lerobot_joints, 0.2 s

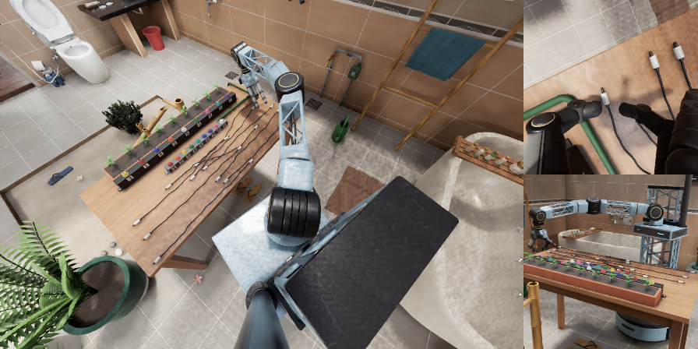R joints 46 85 75 45 -88 91 -168, 857 -444 55, -13 -21 -97, -97 23 8, 25, tips 0 -26 158, 30 122 159, 0 23 160, -30 125 157. Torso joints 495. Base. Camera -8 163 829, 39 -30 -87, -61 -79 0
{"j1.pos": 45.9, "j2.pos": 85.0, "j3.pos": 75.4, "j4.pos": 45.4, "j5.pos": -88.4, "j6.pos": 90.6, "j7.pos": -168.3, "grip.pos": 17, "thumb_x.pos": 0.0, "thumb_y.pos": -25.8, "thumb_z.pos": 157.9, "index_x.pos": 30.3, "index_y.pos": 122.4, "index_z.pos": 159.1, "middle_x.pos": 0.0, "middle_y.pos": 22.9, "middle_z.pos": 160.3, "ring_x.pos": -30.3, "ring_y.pos": 124.7, "ring_z.pos": 157.0, "t1.pos": 495.4, "forward.pos": 0.0, "left.pos": 0.0, "turn_left.pos": 0.0}

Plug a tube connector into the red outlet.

{"j1.pos": 45.4, "j2.pos": 85.0, "j3.pos": 75.2, "j4.pos": 45.5, "j5.pos": -88.2, "j6.pos": 90.6, "j7.pos": -168.1, "grip.pos": 17, "thumb_x.pos": 0.0, "thumb_y.pos": -25.7, "thumb_z.pos": 157.9, "index_x.pos": 30.3, "index_y.pos": 125.9, "index_z.pos": 155.6, "middle_x.pos": 0.0, "middle_y.pos": 23.2, "middle_z.pos": 160.5, "ring_x.pos": -30.3, "ring_y.pos": 125.2, "ring_z.pos": 156.6, "t1.pos": 495.4, "forward.pos": 0.0, "left.pos": 0.0, "turn_left.pos": -0.7}
